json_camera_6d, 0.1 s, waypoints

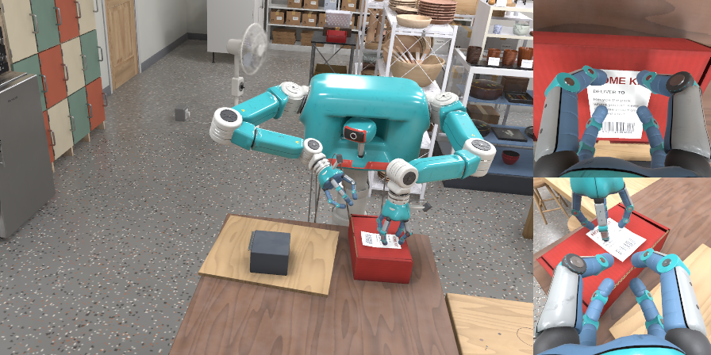R 256 73 1626, 53 74 -41, -77 62 12, 29, tips 0 -21 124, 22 0 123, 0 21 123, -22 0 123. L 379 179 1567, -2 90 44, 69 34 -64, 51, tips 0 30 123, 30 0 123, 0 -34 125, -35 0 124. Base. Camera 940, 4 -89 -45
{"right": {"position": [0.256, 0.073, 1.626], "rotation": [-0.347, -0.257, -0.902, -0.775, 0.621, 0.121], "gripper": 0.029, "thumb": [0.000, -0.021, 0.124], "index": [0.022, 0.000, 0.123], "middle": [0.000, 0.021, 0.123], "ring": [-0.022, 0.000, 0.123]}, "left": {"position": [0.379, 0.179, 1.567], "rotation": [0.727, -0.288, 0.623, 0.686, 0.337, -0.644], "gripper": 0.051, "thumb": [0.000, 0.030, 0.123], "index": [0.030, 0.000, 0.123], "middle": [0.000, -0.034, 0.125], "ring": [-0.035, 0.000, 0.124]}, "base": [0.000, 0.000, 0.000]}

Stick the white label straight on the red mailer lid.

{"right": {"position": [0.208, 0.058, 1.607], "rotation": [-0.353, -0.259, -0.899, -0.775, 0.620, 0.125], "gripper": 0.029, "thumb": [0.000, -0.021, 0.124], "index": [0.022, 0.000, 0.124], "middle": [0.000, 0.021, 0.122], "ring": [-0.023, 0.000, 0.123]}, "left": {"position": [0.365, 0.182, 1.561], "rotation": [0.727, -0.290, 0.622, 0.686, 0.331, -0.648], "gripper": 0.047, "thumb": [0.000, 0.031, 0.123], "index": [0.030, 0.000, 0.123], "middle": [0.000, -0.030, 0.123], "ring": [-0.030, 0.000, 0.123]}, "base": [0.000, 0.000, 0.000]}
